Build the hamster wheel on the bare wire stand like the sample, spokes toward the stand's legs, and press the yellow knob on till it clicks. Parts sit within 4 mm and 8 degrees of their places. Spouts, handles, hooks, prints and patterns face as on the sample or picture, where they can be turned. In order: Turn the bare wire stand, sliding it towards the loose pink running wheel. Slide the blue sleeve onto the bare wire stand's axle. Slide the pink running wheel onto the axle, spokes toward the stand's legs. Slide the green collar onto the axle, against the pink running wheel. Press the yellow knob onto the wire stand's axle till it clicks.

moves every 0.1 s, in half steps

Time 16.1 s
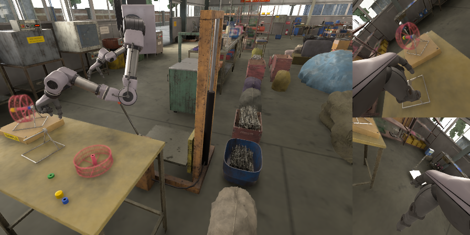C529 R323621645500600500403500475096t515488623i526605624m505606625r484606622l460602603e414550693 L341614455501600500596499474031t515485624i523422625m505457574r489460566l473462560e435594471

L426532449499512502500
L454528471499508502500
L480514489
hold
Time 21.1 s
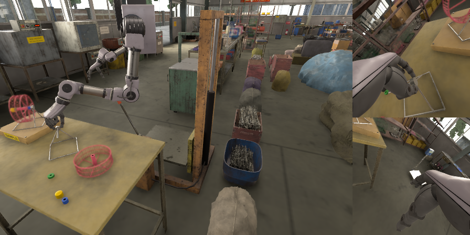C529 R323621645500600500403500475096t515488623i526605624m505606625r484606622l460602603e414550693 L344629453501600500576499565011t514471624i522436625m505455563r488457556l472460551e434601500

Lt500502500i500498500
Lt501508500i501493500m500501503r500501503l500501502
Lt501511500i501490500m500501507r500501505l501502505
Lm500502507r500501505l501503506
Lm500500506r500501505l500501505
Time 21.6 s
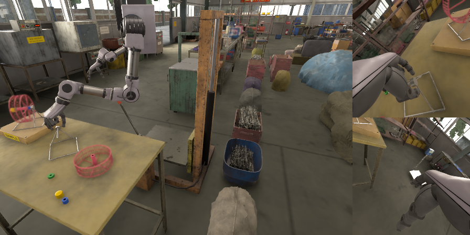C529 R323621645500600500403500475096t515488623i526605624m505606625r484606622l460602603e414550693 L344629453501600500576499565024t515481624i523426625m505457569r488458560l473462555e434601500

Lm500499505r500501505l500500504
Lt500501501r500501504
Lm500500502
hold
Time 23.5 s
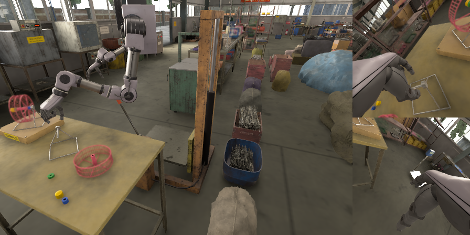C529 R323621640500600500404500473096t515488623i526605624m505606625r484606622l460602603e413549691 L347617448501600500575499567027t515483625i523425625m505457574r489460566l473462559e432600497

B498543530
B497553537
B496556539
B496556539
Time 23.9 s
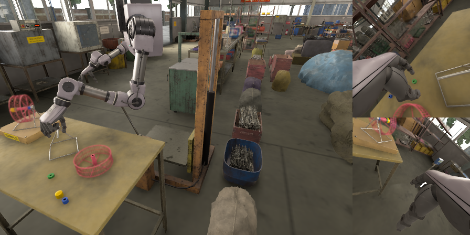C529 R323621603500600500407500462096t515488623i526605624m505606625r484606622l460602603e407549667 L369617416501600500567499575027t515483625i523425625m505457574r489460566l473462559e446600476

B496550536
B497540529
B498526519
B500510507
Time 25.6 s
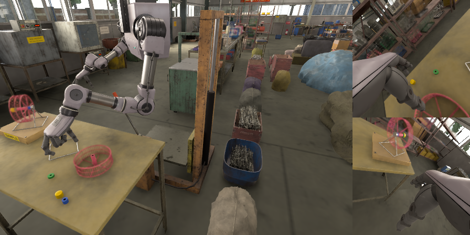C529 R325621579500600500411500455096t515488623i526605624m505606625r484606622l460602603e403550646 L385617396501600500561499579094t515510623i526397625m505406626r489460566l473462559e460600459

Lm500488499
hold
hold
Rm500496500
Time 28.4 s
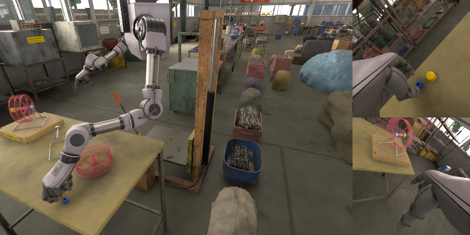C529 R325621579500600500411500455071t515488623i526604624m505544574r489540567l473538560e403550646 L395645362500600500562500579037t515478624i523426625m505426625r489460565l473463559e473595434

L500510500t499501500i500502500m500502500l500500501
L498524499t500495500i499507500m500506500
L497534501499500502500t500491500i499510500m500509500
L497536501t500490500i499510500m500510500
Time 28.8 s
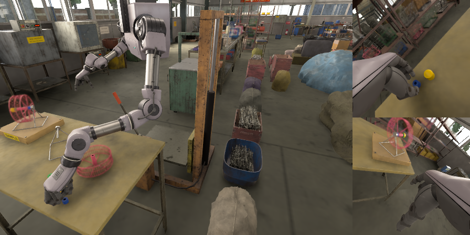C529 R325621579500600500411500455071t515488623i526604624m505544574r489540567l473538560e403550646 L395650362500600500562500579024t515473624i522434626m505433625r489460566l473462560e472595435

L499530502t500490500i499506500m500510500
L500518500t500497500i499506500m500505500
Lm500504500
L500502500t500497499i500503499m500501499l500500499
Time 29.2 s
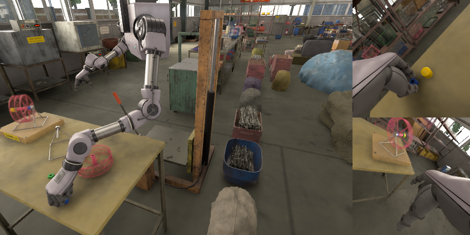C529 R325621579500600500411500455071t515488623i526604624m505544574r489540567l473538560e403550646 L395653362499600500562501579014t515469625i522440626m505441625r489460566l473462560e470595436

Lt501491497i500503498m500502498r500500497l500500497
Lm500501499
Lt501491498i500504499m500503499r500500497l500500497
Lt501493498i500505499r500500497
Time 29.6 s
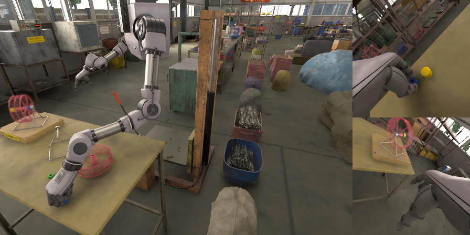C529 R325621579500600500411500455071t515488623i526604624m505544574r489540567l473538560e403550646 L395653362500600500562501579012t515467624i522439625m505440625r489460563l473462556e470595436

Ll500500498
Lr500500497l500500498
hold
L500486500r500499497l500499498
L500464500
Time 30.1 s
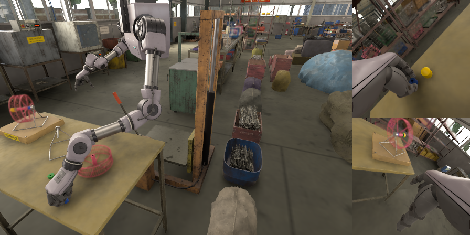C529 R325621580500600500411500455071t515488623i526604624m505544574r489540567l473538560e403550646 L395652363499600500562501579012t515467624i522439625m505440625r488459559l473462554e471595436

L496452507508500502500
L487450521518498505500t500493498r500499499l500499499
L482462531525496508500
L479478537530494511500t500492498i500506498m500504499r500499499l500499499
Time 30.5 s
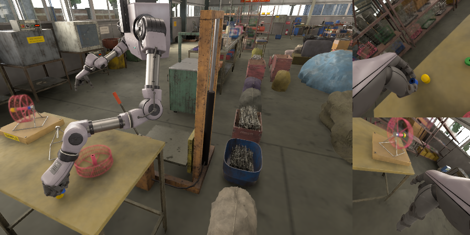C529 R325621579500600500411500455071t515488623i526604624m505544574r489540567l473538560e403549646 L392643367496599511560494579012t515467624i522440625m505440625r488458557l472461552e472594433

L476486539534494513500t501493498i500505498m500503499l500499499
L475488541534496513500t501492498m500504498r500499499
L476488539532496512500t501490497i500506498
L477490540533494510500t501489497m500505498
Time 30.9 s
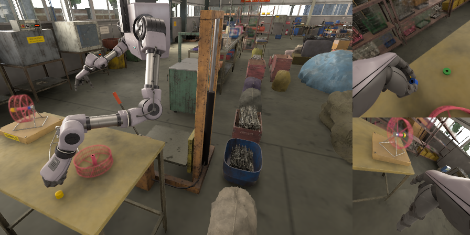C529 R325621580500600500411500455071t515488623i526604624m505544574r489540567l473538560e403549646 L387639377486593534558480579012t515467624i522440625m505441625r488457556l472460551e472593431

L477490540535494511500
L477490540534494513500
L477490540532494512500
L477492542532494512500
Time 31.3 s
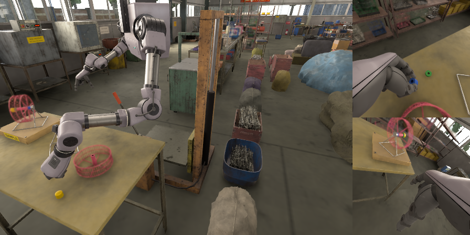C529 R325622579500600500411500455071t515488623i526604624m505544574r489540567l473538560e403550646 L381637387476579556557465574012t515467624i522440625m505441625r488457556l472460551e472593429

L475492541532494512500
L477492542532494512500
L477490542534494513500
L477492542534494513500
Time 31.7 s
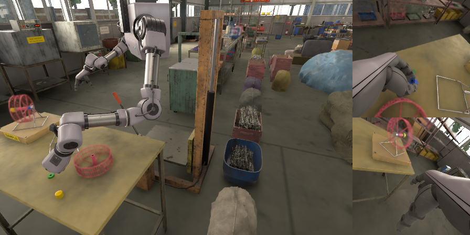C529 R325621580500600500411500455071t515488623i526604624m505544574r489540567l473538560e403550646 L375634397467561572558452567012t515467624i522440625m505441625r488457556l472460551e471593430

L477492542532494512500
L477492542532496512500
L477494542532496512500
L477492542532494512500
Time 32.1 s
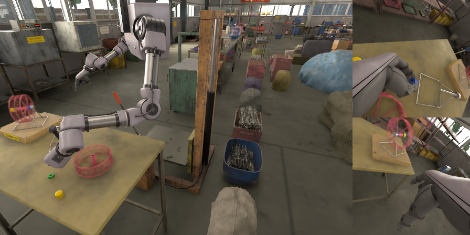C529 R325621579500600500411500455071t515488623i526604624m505544574r489540567l473538560e403550646 L370632407459538583560443556012t515467624i522440625m505441625r488457556l472460551e470593431

L477494545535494511500
L477496545535494511500
L476500544532494512500
L477510542530494511500
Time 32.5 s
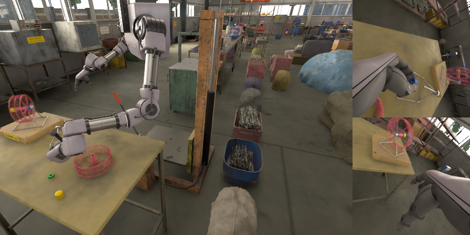C529 R325621579500600500411500455071t515488623i526604624m505544574r489540567l473538560e403550646 L364630417453512587563435543012t515467624i522440625m505441625r488457556l472460551e469595434

L483512534525496508500
L492506516511498505500
hold
L500502500500500500500
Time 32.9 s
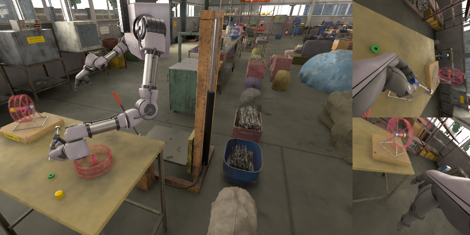C529 R325621579500600500411500455071t515488623i526604624m505544574r489540567l473538560e403550646 L362631421451500587565434537012t515467624i522440625m505441625r488457556l472460551e467595436

hold
L500500500
Lt502490497
L496502507
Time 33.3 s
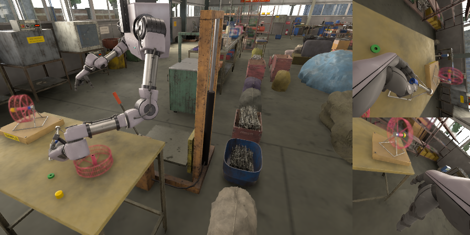C529 R325621579500600500411500455071t515488623i526604624m505544574r489540567l473538560e403550646 L362631421451500587565434537012t515467624i522440625m505441625r488457556l472460551e467595436

L486502520499500497500
L482502527499502497500
L486500522t501493498i500505499m500502499
L493500514
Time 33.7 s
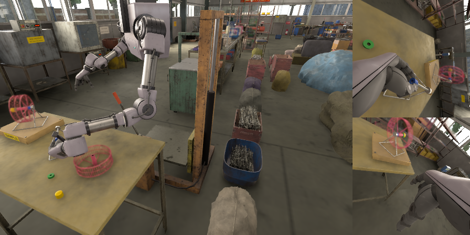C529 R325621580500600500411500455071t515488623i526604624m505544574r489540567l473538560e403550646 L359631426452501588565433536012t515467624i522440625m505440625r488457556l472460551e465596440

L494502512
L492502516m500503499
L488500519
L490500515
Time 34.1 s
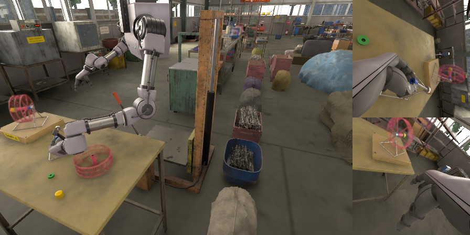C529 R325621580500600500411500455071t515488623i526604624m505544574r489540567l473538560e403550646 L357632430452501588565433536012t515467624i522440626m505440625r488457556l472460551e463597443

L495500509
hold
hold
L500500500
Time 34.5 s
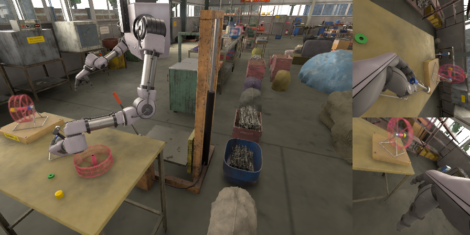C529 R325621579500600500411500455071t515488623i526604624m505544574r489540567l473538560e403550646 L356632430452501588565433536012t515467624i522440625m505440625r488457556l472460551e463598444

L495500509t500497499i500502499m500501499
L488500519t500501500i500499500m500499500
L487500521
L493500514i500499500m500499500
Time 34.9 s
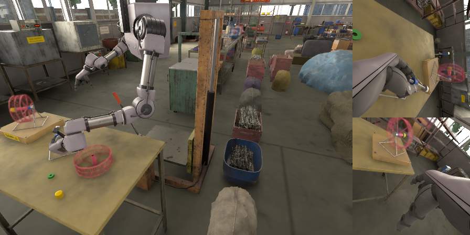C529 R325621580500600500411500455071t515488623i526604624m505544574r489540567l473538560e403550646 L354632434452501588565433536015t515469624i522439626m505439625r488457556l472460551e462598446

L497500505t500501500i500499500m500499500
Lt500502500i500498500m500498500
L500500500t500506500i501494500m500494500r500501501l500500501
L503500495t500509500i501491500m500491500r500502505l500501504
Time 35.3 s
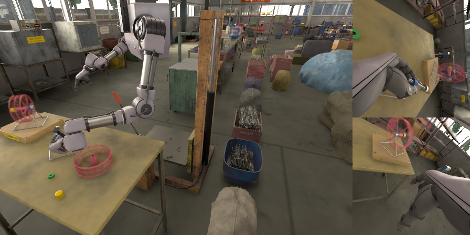C529 R325621580500600500411500455071t515488623i526604624m505544574r489540567l473538560e403550646 L354632434452501588565433536023t515473624i522434626m505435625r488458557l472460552e461598447

L514500476t500510500i501490500m500489500r500503506l500501504
L525500454498500499500t500506500r500502506l500501504
L540498439492502498500r500501505l500501504
L547496438486504497500l500501503
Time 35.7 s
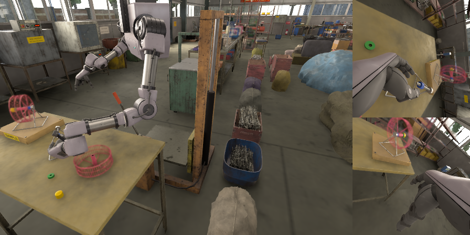C529 R325621579500600500411500455071t515488623i526604624m505544574r489540567l473538560e403549646 L361632424453505588564434539039t515480624i523426626m505426625r489460564l473461558e465597440

L545496460477504493500r500500502l500501502
L538494483471506492500l500501501
L534494495467508490500r500500501
L532494494467510490500
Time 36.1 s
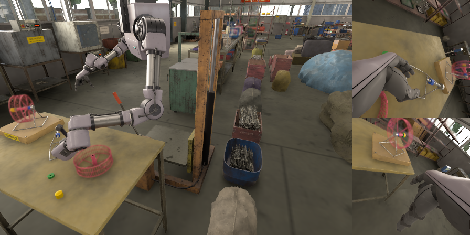C529 R325621580500600500411500455071t515488623i526604624m505544574r489540567l473538560e403549646 L370631419458529586562440550040t515481624i523426626m505426625r489460566l473462559e473596437

L535494493466510492500
L534494495466508492500
L534494495466508492500
L533494497467508490500
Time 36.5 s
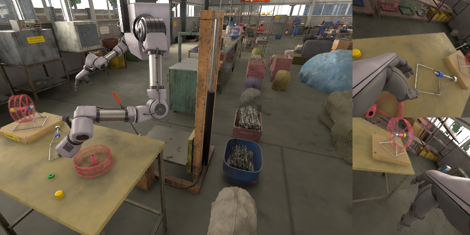C529 R325621580500600500411500455071t515488623i526604624m505544574r489540567l473538560e403549646 L378631418466553578562450561040t515481624i523426626m505426625r489460566l473462559e479597440

L534494495465510489500
L533494497466510492500
L533494497466508492500
L535496497467508490500
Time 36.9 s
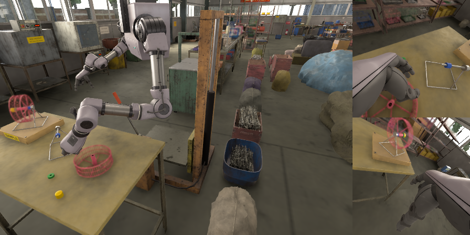C529 R325621579500600500411500455071t515488623i526604624m505544574r489540567l473538560e403549646 L386630416475574563563463568040t515481624i523426626m505426625r489460566l473462559e483598444

L533496497467510490500
L533496497467510490500
L534496499465508489500
L532498498467508490500
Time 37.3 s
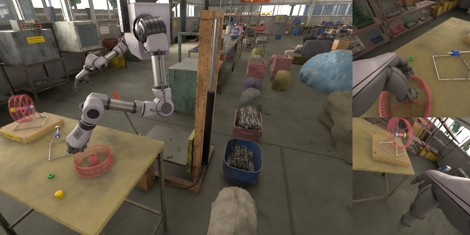C529 R325621580500600500411500455071t515488623i526604624m505544574r489540567l473538560e403550646 L394630415485589543565476572040t515481624i523426626m505426625r489460566l473462559e485600452

L532498498466508492500
L533498497464508491500
L534500499465510489500
L530506499467510490500
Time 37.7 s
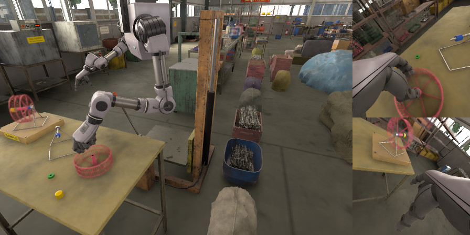C529 R325621580500600500411500455071t515488623i526604624m505544574r489540567l473538560e403550646 L401630413494598519569490572040t515481624i523426626m505426625r489460566l473462559e487602463

L520526501467508490500
L512544504469508491500
L503536504480504495500
L500516500490502497500
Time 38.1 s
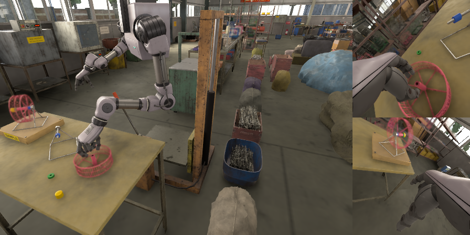C529 R325621580500600500411500455071t515488623i526604624m505544574r489540567l473538560e403550646 L404637413500600500572500570040t515481624i523426626m505426625r489460566l473462559e486602476

hold
hold
hold
hold
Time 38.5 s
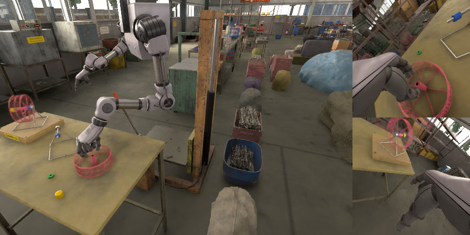C529 R325621580500600500411500455071t515488623i526604624m505544574r489540567l473538560e403550646 L404637413500600500572500569040t515481624i523426626m505426625r489460566l473462559e486602477

hold
hold
hold
hold
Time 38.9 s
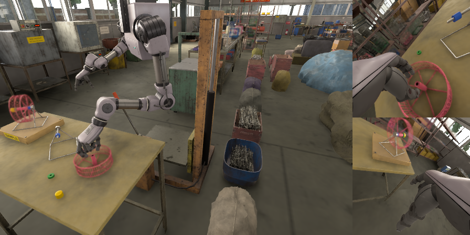C529 R325621580500600500411500455071t515488623i526604624m505544574r489540567l473538560e403550646 L404637413500600500572500569040t515481624i523426626m505426625r489460566l473462559e486602477

hold
hold
hold
hold
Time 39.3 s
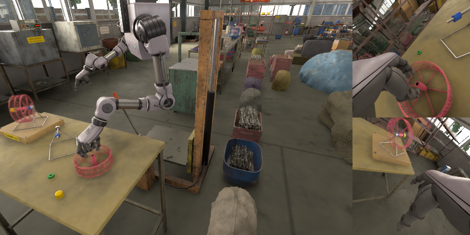C529 R325621580500600500411500455071t515488623i526604624m505544574r489540567l473538560e403550646 L404637413500600500572500569040t515481624i523426626m505426625r489460566l473462559e486602477

hold
hold
hold
hold
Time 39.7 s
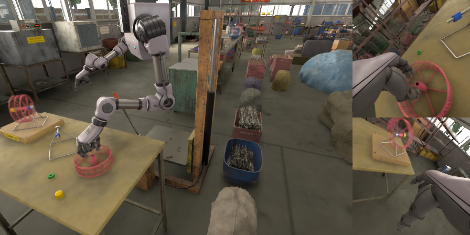C529 R325621580500600500411500455071t515488623i526604624m505544574r489540567l473538560e403550646 L404637413500600500572500569040t515481624i523426626m505426625r489460566l473462559e486602477

hold
hold
hold
L501522503502500501500t500498501i500503500m500501501
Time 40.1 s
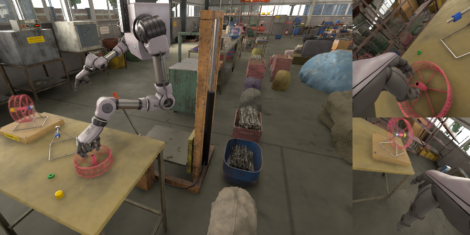C529 R325621579500600500411500455071t515488623i526604624m505544574r489540567l473538560e403550646 L403637413500600500572500569040t515481624i523426626m505426625r489460566l473462559e486602477

L501542503t500495501i499506500m500505501
L501550503t500492500i499509500m500508500
L500546500t500490500i499510500m500510500
L500534500t500489500i499508500m500511500
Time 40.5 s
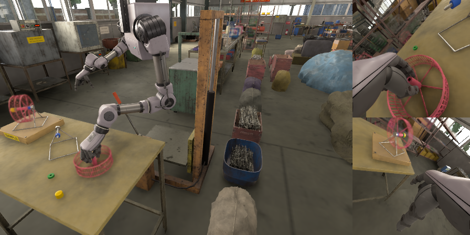C529 R325621580500600500411500455071t515488623i526604624m505544574r489540567l473538560e403550646 L404648413500600500572500569020t515471625i522437626m505435626r489460566l473462559e487601477

L500518500t500495500i499506500m500506500
L500508500t500495500i500505500m500506500
Lt500496499i500502499m500502499
Lt501491497i500504498m500504498r500499498l500500499
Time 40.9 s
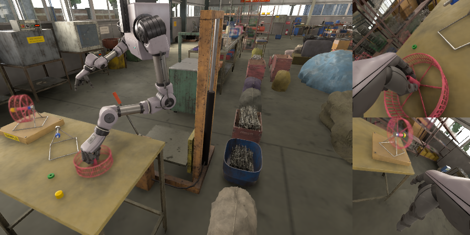C529 R325621579500600500411500455071t515488623i526604624m505544574r489540567l473538560e403550646 L404649413500600500572500569012t515467625i522440626m505440626r489460566l473462559e487601477

Lt501488496i500505498m500504497r500500497l500500497
Lr500500497
Li500506498m500505498r500500497l500500498
Lr500500497l500500498
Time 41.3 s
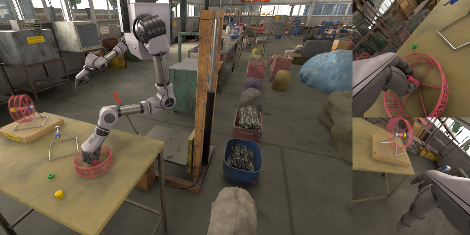C529 R325621580500600500411500455071t515488623i526604624m505544574r489540567l473538560e403550646 L404649413500600500572500569010t515466624i522441625m505441625r489460562l473462556e487601477

Lt500489496r500500497l500500498
Lr500500497l500500498
Lt501488496m500506498r500499497l500499498
Ll500499498
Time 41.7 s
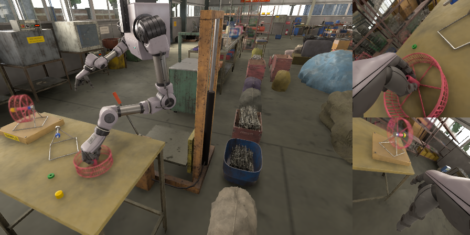C529 R325621580500600500411500455071t515488623i526604624m505544574r489540567l473538560e403550646 L404649413500600500572500569010t515466624i522441625m505441625r488459558l473462553e487601477

Li500506498m500506497r500499498l500499498
Lt501487496r500499498
L500498500i499507498l500499499
L500492500
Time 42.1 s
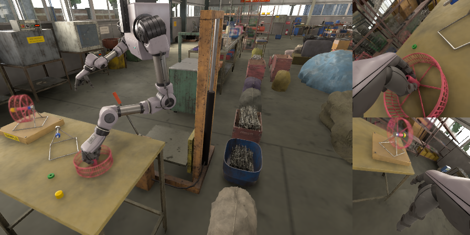C529 R325621580500600500411500455071t515488623i526604624m505544574r489540567l473538560e403549646 L404649413500600500572500569010t515465624i522441625m505441625r488458556l472461551e487601477

L500486500
L500478500r500499500l500499499
L497470501502500501500m500507497
L493460501507500504500t502486495
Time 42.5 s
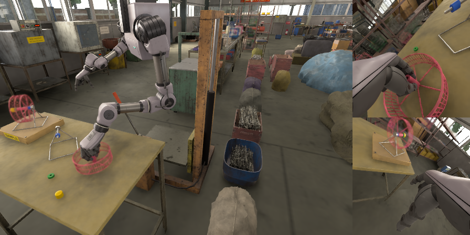C529 R325621580500600500411500455071t515488623i526604624m505544574r489540567l473538560e403549646 L403644413499600502572500569010t514465624i521441625m505441625r488457556l472460551e487601477

L486456497513500509500
L478464495520502514500
L473472495527502518500
L470476496531502518500
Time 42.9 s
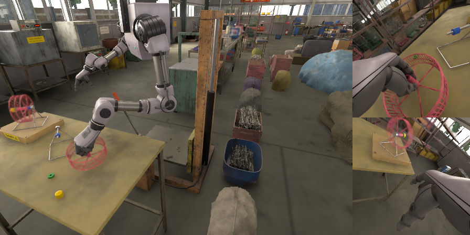C529 R325621580500600500411500455071t515488623i526604624m505544574r489540567l473538560e403549646 L398637413488598518573496568009t514465624i522441625m505441625r488457556l472460550e488602468

L470478496531502518500
L470478498530502520500
L470478498530502520500
L470478496530502520500
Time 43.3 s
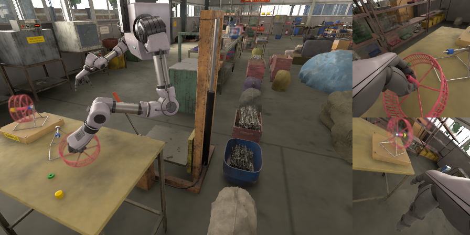C529 R325621580500600500411500455071t515488623i526604624m505544574r489540567l473538560e403549646 L391632414475588540575491565009t514465624i522441625m505441625r488457556l472460550e491600453

L470480496530502520500
L470484498530502520500
L470488498530502520500
L470494498530502520500
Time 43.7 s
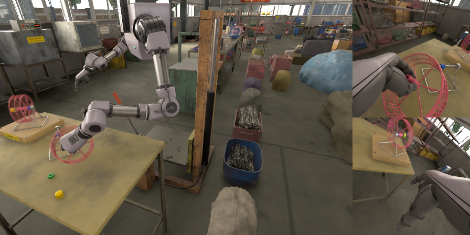C529 R325621580500600500411500455071t515488623i526604624m505544574r489540567l473538560e403549646 L383628415464572560578488561009t514465624i522441625m505441625r488457556l472460550e492596442

L470500496530502520500t503487496i499508497
L470504498530502520500
L470506498530502520500
L469506500530500520500
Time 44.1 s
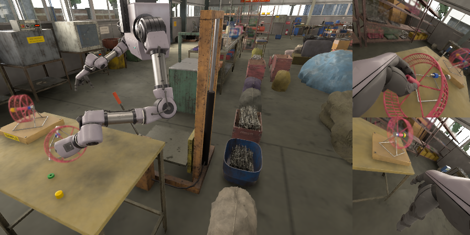C529 R325621580500600500411500455071t515488623i526604624m505544574r489540567l473538560e404550646 L376628415456550575581486557009t515465624i521441625m505441625r488457556l472460550e488595436

L470508498529500517500
L467508499531502518500
L467506499530502520500
L468506502530502520500
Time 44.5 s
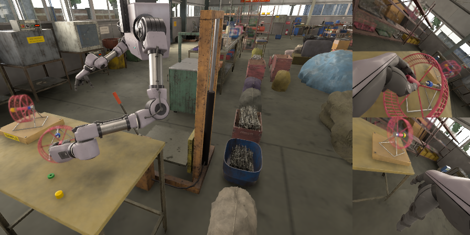C529 R325621579500600500411500455071t515488623i526604624m505544574r489540567l473538560e404550646 L369629415452525584584485552009t515465624i521441625m505441625r488457556l472460550e480594433

L470510507530502520500
L470514516529502519500
L475516523528502516500
L484510519517502511500
